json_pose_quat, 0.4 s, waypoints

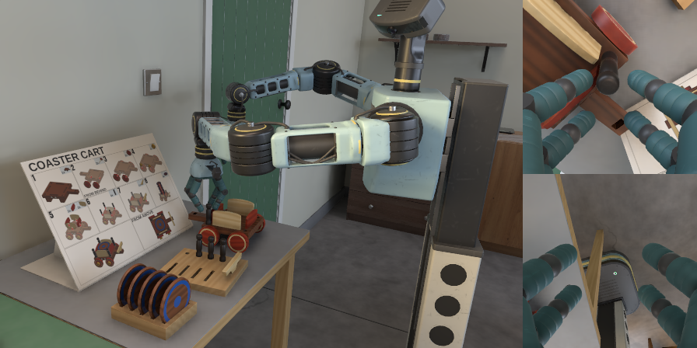R 561 -224 158, 1 -1 -100, -30 -95 0, 47, tips 19 -32 131, 19 32 131, -19 31 131, -19 -31 131. L 532 80 107, -1 -1 -100, 74 67 -1, 25, tips 18 21 131, 19 -20 131, -19 -20 131, -19 20 131. Base. Camera 91 1117 533, 26 -92 -28, -96 -28 5
{"right": {"position": [0.561, -0.224, 0.158], "rotation": [0.002, 0.988, -0.151, 0.005], "gripper": 0.047, "thumb": [0.019, -0.032, 0.131], "index": [0.019, 0.032, 0.131], "middle": [-0.019, 0.031, 0.131], "ring": [-0.019, -0.031, 0.131]}, "left": {"position": [0.532, 0.080, 0.107], "rotation": [0.000, -0.407, -0.913, 0.007], "gripper": 0.025, "thumb": [0.018, 0.021, 0.131], "index": [0.019, -0.020, 0.131], "middle": [-0.019, -0.020, 0.131], "ring": [-0.019, 0.020, 0.131]}, "base": [0.000, 0.000, 0.000]}

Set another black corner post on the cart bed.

{"left": {"position": [0.524, 0.129, 0.150], "rotation": [-0.002, -0.355, -0.935, 0.003], "gripper": 0.024, "index": [0.019, -0.020, 0.132], "middle": [-0.019, -0.020, 0.130], "ring": [-0.019, 0.019, 0.131]}}
